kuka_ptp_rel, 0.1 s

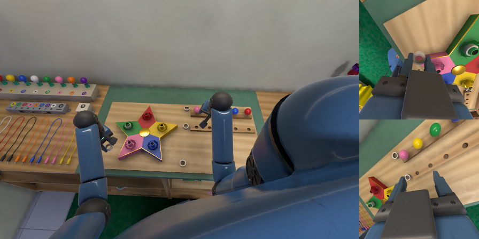R joints 26 -1 128 0 -103 28, 439 -388 961, 37 -17 -91, -77 -60 -19, 72. L joints -13 23 86 0 -109 39, 555 108 891, 0 0 -100, 44 -90 0, 32. Torso joints 701. Base. Camera 93 -34 1618, 49 -27 -83, -48 -88 0

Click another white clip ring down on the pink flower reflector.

L: PTP_REL {A1 -2.63, A2 0.74, A3 -0.69, A4 0.00, A5 -0.04, A6 2.64}
L: GRIP(23.3)
